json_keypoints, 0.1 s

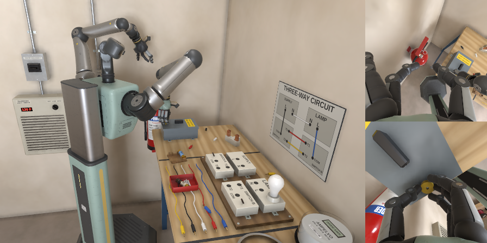R 403 -75 101, -2 -2 -100, -95 -30 2, 23, tips 0 -18 144, 23 11 144, 0 22 147, -23 10 144. L 503 168 448, 54 -10 -84, -16 -99 1, 27, tips 0 24 145, 23 -102 129, 0 -22 146, -23 -103 129. Base. Camera -702 -1111 721, 72 58 -38, 64 -77 2
{"right": {"points": [405.2, -72.1, 220.9, 423.7, -68.4, 100.5, 383.1, -81.1, 101.4], "thumb": [0.0, -18.2, 144.4], "index": [23.0, 11.3, 144.1], "middle": [0.0, 22.0, 147.1], "ring": [-23.0, 10.1, 143.9]}, "left": {"points": [438.2, 179.6, 548.4, 498.9, 144.4, 448.2, 506.4, 191.2, 447.6], "thumb": [0.0, 23.5, 144.8], "index": [23.0, -101.9, 129.4], "middle": [0.0, -21.5, 146.1], "ring": [-23.0, -102.7, 129.1]}, "base": [0.0, 0.0, 0.000]}

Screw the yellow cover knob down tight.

{"right": {"points": [404.2, -74.0, 221.3, 416.1, -78.3, 101.1, 389.2, -72.7, 101.4], "thumb": [0.0, -6.8, 140.1], "index": [23.0, 9.9, 143.8], "middle": [0.0, 6.5, 142.1], "ring": [-23.0, 8.8, 143.8]}, "left": {"points": [438.3, 179.6, 548.3, 498.9, 144.2, 448.1, 506.6, 191.5, 447.4], "thumb": [0.0, 23.8, 144.9], "index": [23.0, -102.1, 129.3], "middle": [0.0, -21.6, 145.8], "ring": [-23.0, -102.1, 129.1]}, "base": [-0.1, 0.1, 0.000]}
